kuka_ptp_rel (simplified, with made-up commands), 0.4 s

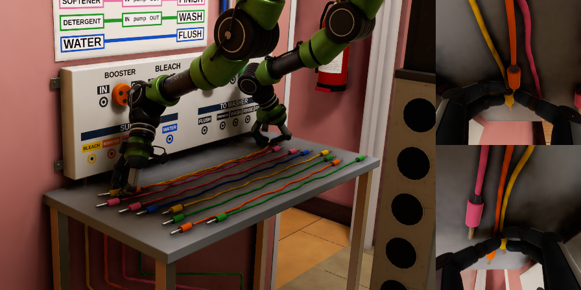R joints -4 17 46 -29 -88 -11, 518 -282 6, 28 -24 -93, 85 51 12, 3, tips 0 -18 124, 12 1 130, -12 3 129. L joints 0 15 49 -30 -88 -14, 506 313 4, 27 24 -93, -86 49 -12, 10, tips 0 16 128, 12 -12 130, -12 -12 131. Torso joints 816. Base. Camera -531 1157 530, 63 -72 -29, -75 -66 4

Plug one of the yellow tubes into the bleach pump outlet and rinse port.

R: PTP_REL {A1 -0.85, A2 -5.82, A3 14.42, A4 -0.73, A5 -7.03, A6 -5.25}
R: GRIP(0.0)
R: SET_thumb({thumb_x 0.0, thumb_y -1.0, thumb_z 2.7})
R: SET_index({index_x 0.0, index_y -1.1, index_z 0.4})
R: SET_middle({middle_x 0.0, middle_y 0.0, middle_z 2.0})
L: PTP_REL {A1 -1.47, A2 -7.22, A3 18.45, A4 -0.59, A5 -8.88, A6 -6.78}
L: GRIP(0.0)
L: SET_thumb({thumb_x 0.0, thumb_y -1.5, thumb_z -0.7})
L: SET_index({index_x 0.0, index_y 1.3, index_z -0.3})
L: SET_middle({middle_x 0.0, middle_y 2.0, middle_z -0.4})
